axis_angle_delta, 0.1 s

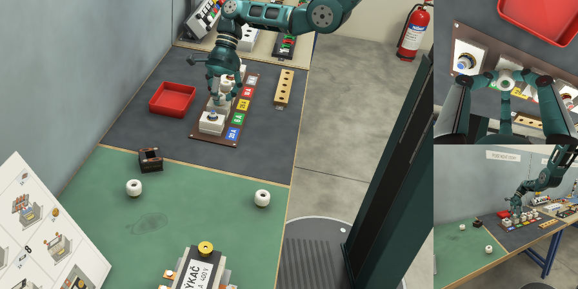R 456 -143 70, 0 1 -100, -32 -95 -1, 29, tips 0 -23 152, 19 11 152, -20 11 152. Base. Camera 489 932 749, -3 -78 -62, -100 -3 8

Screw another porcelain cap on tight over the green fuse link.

position: 0.0 0.1 0.1; rotation: -0.02 -0.03 -1.00 12.5; gripper: 1.4; thumb: 0.0 1.3 -0.6; index: -1.5 -0.9 -0.8; middle: 1.5 -1.0 -0.8
base: 0.0 0.0 0.0
